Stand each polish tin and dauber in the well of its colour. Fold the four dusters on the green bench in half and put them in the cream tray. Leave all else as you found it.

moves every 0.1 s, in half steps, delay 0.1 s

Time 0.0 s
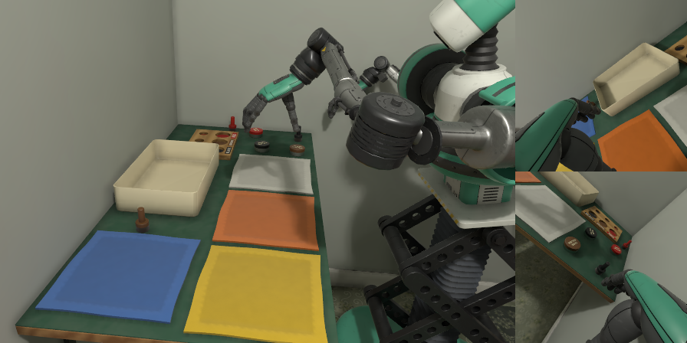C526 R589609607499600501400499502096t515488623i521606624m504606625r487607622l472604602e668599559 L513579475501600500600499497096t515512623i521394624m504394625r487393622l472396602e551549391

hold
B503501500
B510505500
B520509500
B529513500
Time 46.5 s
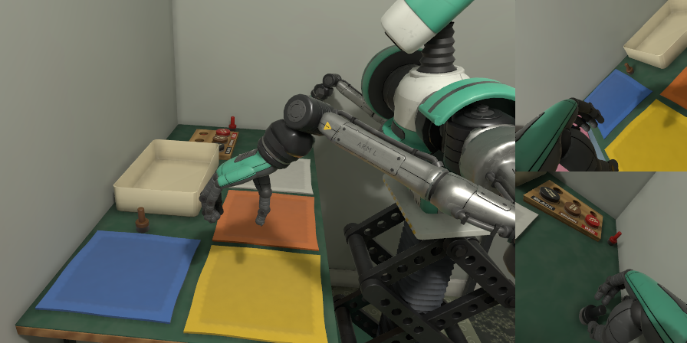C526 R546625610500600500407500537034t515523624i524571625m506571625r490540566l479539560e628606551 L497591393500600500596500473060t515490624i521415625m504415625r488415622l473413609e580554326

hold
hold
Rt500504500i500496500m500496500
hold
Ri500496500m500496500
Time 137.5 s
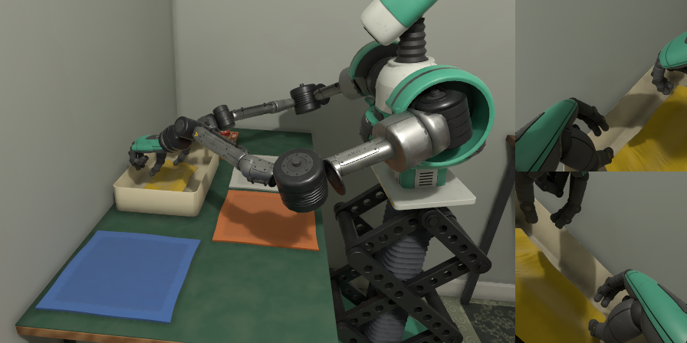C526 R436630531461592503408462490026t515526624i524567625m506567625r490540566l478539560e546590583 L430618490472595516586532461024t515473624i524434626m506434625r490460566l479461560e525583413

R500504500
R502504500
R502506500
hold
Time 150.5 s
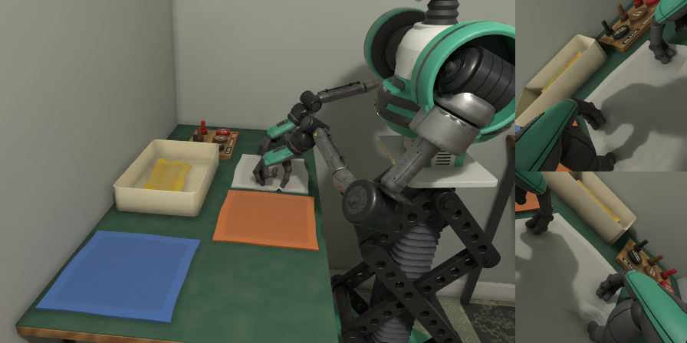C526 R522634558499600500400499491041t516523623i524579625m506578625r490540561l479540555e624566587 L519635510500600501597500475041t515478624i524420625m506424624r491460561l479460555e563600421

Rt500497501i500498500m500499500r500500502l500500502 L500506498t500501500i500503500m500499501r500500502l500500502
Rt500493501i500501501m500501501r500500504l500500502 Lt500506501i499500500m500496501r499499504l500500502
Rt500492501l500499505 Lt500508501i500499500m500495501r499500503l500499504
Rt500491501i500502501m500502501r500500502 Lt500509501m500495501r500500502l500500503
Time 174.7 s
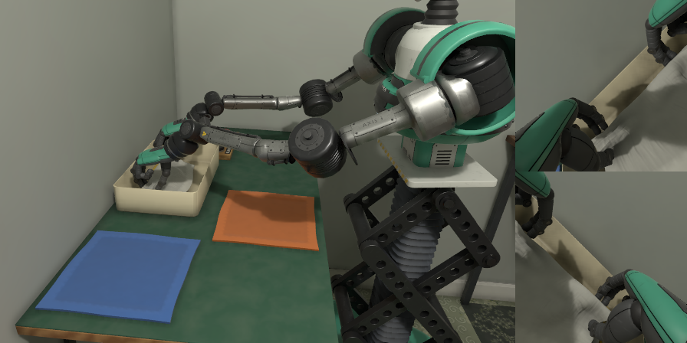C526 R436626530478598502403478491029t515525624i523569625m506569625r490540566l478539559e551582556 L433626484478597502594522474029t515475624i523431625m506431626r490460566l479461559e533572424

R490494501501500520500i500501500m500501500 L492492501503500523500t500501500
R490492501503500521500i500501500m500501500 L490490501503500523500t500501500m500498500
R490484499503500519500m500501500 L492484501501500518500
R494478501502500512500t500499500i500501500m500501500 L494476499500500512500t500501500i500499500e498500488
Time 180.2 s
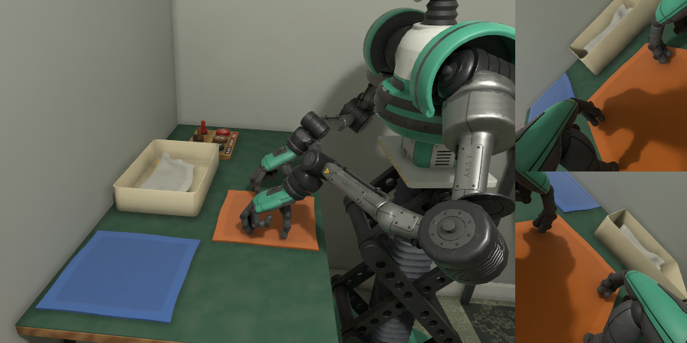C526 R517633491500600500400500491065t515507624i524587625m507587625r490540566l478539559e588596564 L513633443500600500597500475066t515493624i524413625m506413626r490460566l479461559e575578361

R500500500
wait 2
R500502500 L500502500
R500504500 L500506500
R500506500 L502508500
R500506500 L502506500
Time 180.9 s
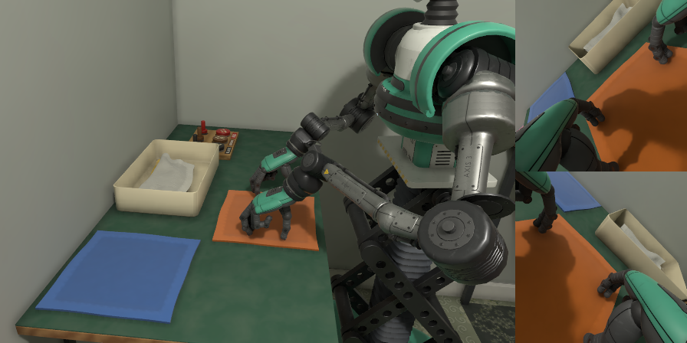C526 R517634491500600500400500491065t515507624i524587625m507587625r490540566l478539559e588596564 L513634443500600500597500475066t515493624i524413625m506413626r490460566l479461559e575578361

R500504500 L500506500
R500504500 L500508500
R500506500 L500508500
L500508500
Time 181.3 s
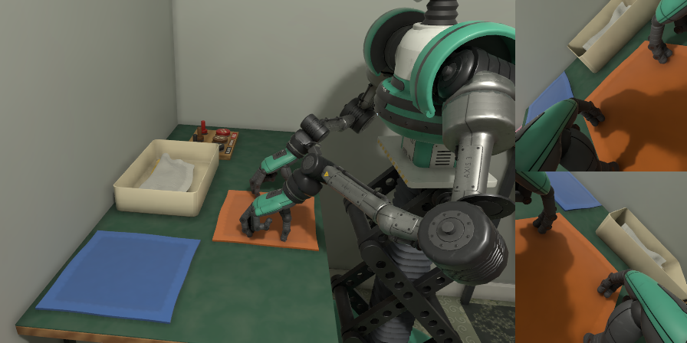C526 R517635491500600500400500491065t515507624i524587625m507587625r490540566l478539559e588597564 L513635443500600500597500475066t515494624i524413625m506413626r490460566l479461559e575579361

hold
R500504500
R500506500t500499500 Lm500499500
Rt500502500i500498500m500498500 Lt500497500i500502500m500502500
Rt501506500r500500499 Lt501493500i500504500m500503500r500500499
Rt501511500i500495500m500496500r500500497l501500498 Lt501486499i500507500m500506499r500500497l501499498
Rt501514500i500494500m500494500 Lt501481499i500509500m500509499
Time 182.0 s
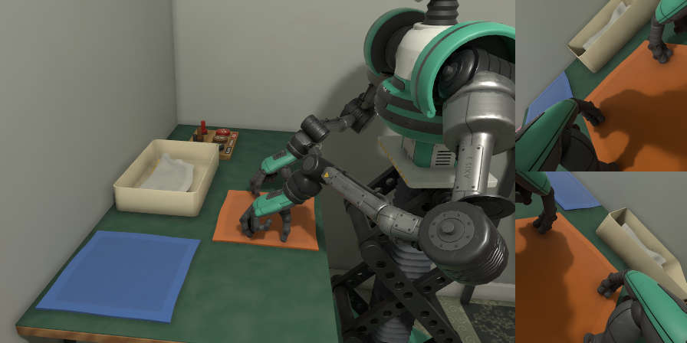C526 R517635491500600500400500491065t515507624i524586625m506587625r490540566l478539559e588597564 L513635444500600500597500475064t515493624i523415625m506413625r490460566l479461559e575579361

Rt501515499i500493500m500493499r500500497l501501497 Lt501481499i500509500m500510499r500500497l501500497
Rt501518498i499491500m500491499r500500497 L500506498i500509499m500508499r500500497l500500498
Rt501517498i499491500m500491499r500500497l501500498 Lt501490499m500506500r500500497l500500498
Rt501513498i499491499m500492499r500500497l500500498 Lt501494499r500500497l500500498
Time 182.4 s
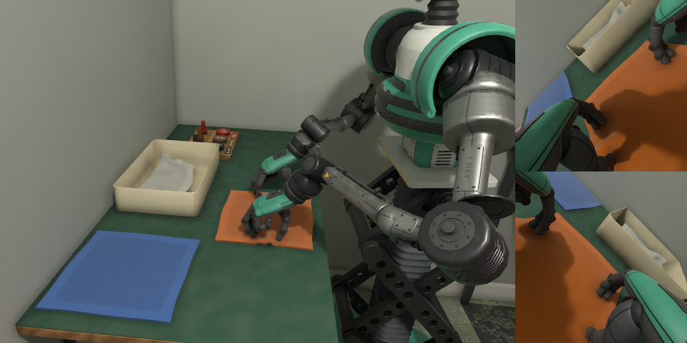C526 R517635491500600500400500491045t515520624i523580625m507579624r490540562l479540556e588597564 L513635444500600500597500475043t515481624i524423625m506424624r490460562l479461556e575579361

Rt501507499i500492499l500500498 Lt501495499i500503500
Rt500502500m500496500r500501497l500500498 Lt500497499i500502500m500501500r499500500l501500500
R502506500t500499501r500500498 Lt500502501i500501501m500500501r500500506l500500505
Rt500497501i500497500m500499501r500500501l501500500 Lt500497500m500501500
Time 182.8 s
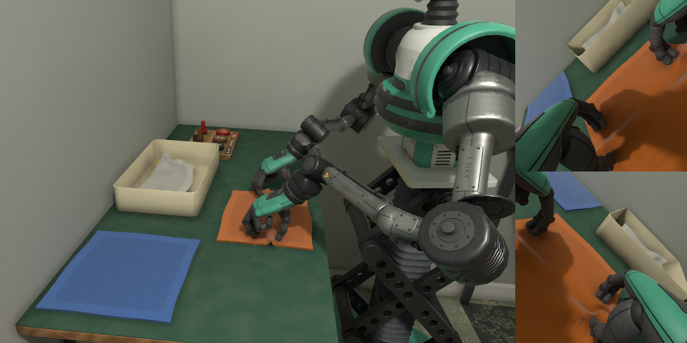C526 R517635491500600500400500491032t516528623i524575625m507574624r490541558l479540553e588597564 L513635444500600500597500475041t515481624i524425625m506425625r490460560l479461555e575579361

Rt499494501i500499500m500500501r500499503l500500503 Lt501491499i499503500m500503500r500499502l500500502
Rt499491502i500500501m500501501r500500506l500499503 L500508498t501489498i499504499m500504499r500500497l501500497
Rt499494501i500498500m500499500r500500506l500499505 Lt501488498l501500497
Ri500497500r500501504 L500506498t501485498i499507499m500507499r500500497l501500498
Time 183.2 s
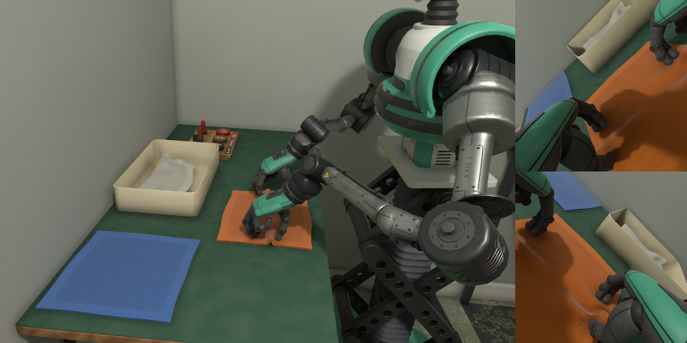C526 R517635491499600500400499491034t515525624i524575625m507573625r490540563l478539556e588597564 L513635444500600500597500475036t515478624i524426625m506427624r490460563l479461557e575579361

Rt500498501m500498501 L500506498500500498500t501486497i499508499m500507499r500500497l500500498
Rt500501500i500498500m500499500 Lt501488498i499509499m500507499l500500498
Rt500508499i500495499m499496499r500500498l500501499 Lt501492498i500509499m500505499r500500497l500500498
Rt501515497i499491499m499493498r500500497l501500497 L503508496t500498500i500507499m500503500l500499498
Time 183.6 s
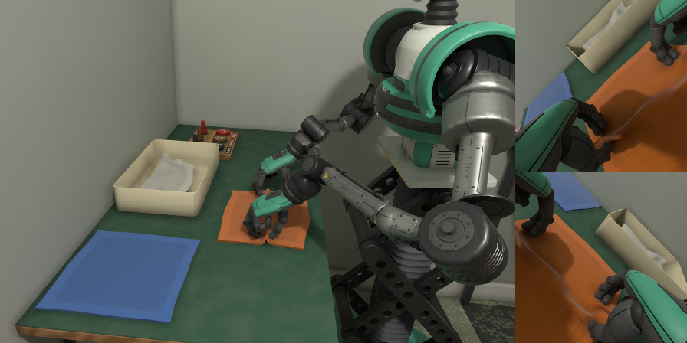C526 R516635491499600500400499491034t515525624i524574625m507573625r490541566l479539559e588597564 L512636444500600500597500475017t516464621i523429625m506435623r491460560l479461554e575579361

Rt501516496i499491498m499492498l501501497 Lt499502501r499499498
Ri499492499m500493499r500500497 Lt499504502m500499501l500499499
Ri499492499m500495499r500500497l500500498 Lt499505502i500504500
R504506503500500498500l500500498 Lt499506502m500498501r500500501l500500501
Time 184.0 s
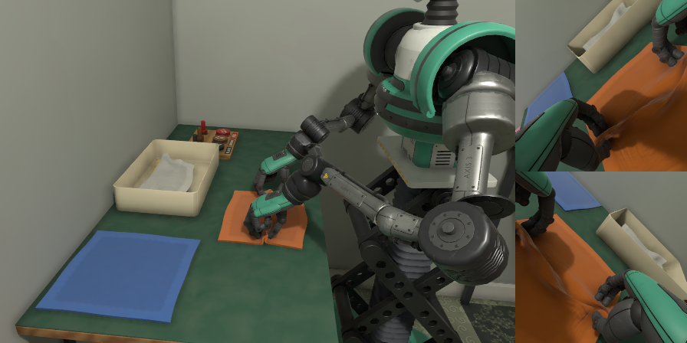C526 R516635491499600500400499491014t516539621i523569625m506566624r490541562l479540556e588597564 L512636444500600501597500475015t516463622i524431625m506436624r490459557l479459552e576579361

Rt500504500i499493499m500496499r500500497l500500498 Lt499508502i500498500r500501509l500502508
Rt500505499i499492498m500496499l500501498 Lt499501501i499502500m500500501r500500508l501501507
Rt500506498m500495499r500501497l500501498 Lt500495499i499504499m500503500r500499503l501500502
Rt500505499l500501498 Lt501490497i499507498m500505498r500500497l501499497
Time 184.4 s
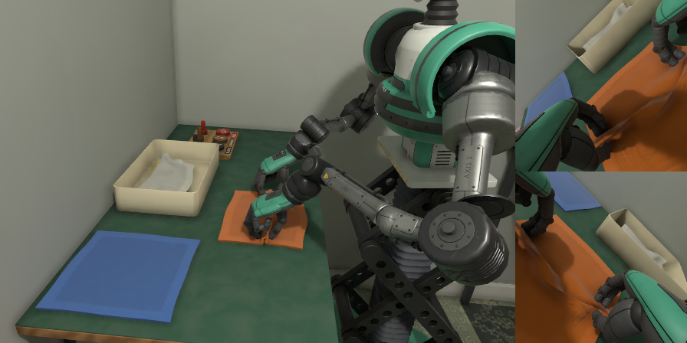C526 R516635491499600499400499491011t516540621i523566625m506564624r490541559l479540553e588597564 L512635444500600501597500475018t516465623i524431625m506435625r490460565l479461559e576579361

Ri500494499 Lt501489497i499508498m500506498r500500497
R504508503t500506498i500493499m500495499r499501499l500501499 Lt501491497i499509498m499505498r500500497l500500498
Rt500507498i499492499m500494499 Lt500493498r500500497l500500498
Rr499501499 Lm500505499l500500498
